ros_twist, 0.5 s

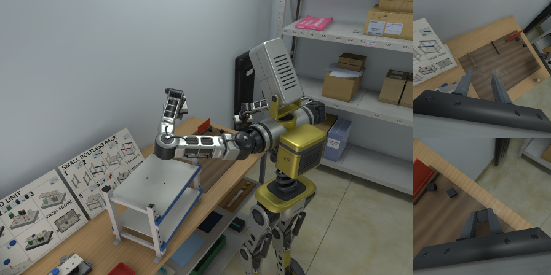R 592 -231 892, 47 -16 -87, -33 -94 0, 25. L 490 282 1183, 51 -18 -84, -34 -94 0, 43. Base. Camera -703 878 1943, 70 -46 -55, -56 -82 -3

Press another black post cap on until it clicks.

right_twist: {linear: {x: 0.000, y: -0.001, z: 0.002}, angular: {x: 0.00, y: 0.00, z: 0.00}}
right_gripper: {position: 0.001}
left_twist: {linear: {x: 0.000, y: 0.000, z: 0.000}, angular: {x: 0.00, y: 0.00, z: 0.00}}
left_gripper: {position: 0.043}
cmd_vel: {linear: {x: 0.000, y: 0.000}, angular: {z: 0.070}}
